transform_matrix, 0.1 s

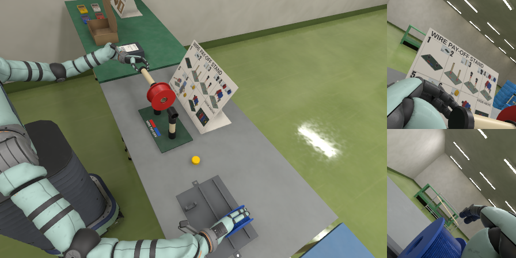R 474 -733 105, 56 -11 -82, 80 -17 57, 81, tips 12 -29 92, 18 107 92, 3 108 94. L 642 57 180, -19 -97 -18, -98 19 0, 30, tips 12 -18 104, 19 -61 105, 3 -60 105. Base. Camera 208 -742 833, 46 42 -78, 75 -66 9
right matrix: 0.203 0.802 0.562 0.474 0.979 -0.168 -0.114 -0.733 0.003 0.574 -0.819 0.105; gripper: 0.081; thumb: 0.012 -0.029 0.092; index: 0.018 0.107 0.092; middle: 0.003 0.108 0.094
left matrix: -0.030 -0.982 -0.185 0.642 -0.175 0.188 -0.967 0.057 0.984 0.004 -0.177 0.180; gripper: 0.030; thumb: 0.012 -0.018 0.104; index: 0.019 -0.061 0.105; middle: 0.003 -0.060 0.105
base: 0.000 0.000 0.000

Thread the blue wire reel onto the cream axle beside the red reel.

right matrix: 0.203 0.802 0.561 0.489 0.979 -0.168 -0.114 -0.737 0.003 0.573 -0.820 0.082; thumb: 0.013 -0.029 0.092; index: 0.018 0.107 0.093; middle: 0.004 0.108 0.094
left matrix: -0.030 -0.982 -0.186 0.642 -0.173 0.189 -0.967 0.057 0.984 0.003 -0.176 0.180; gripper: 0.015; thumb: 0.015 -0.044 0.096; index: 0.017 -0.043 0.100; middle: 0.004 -0.051 0.102
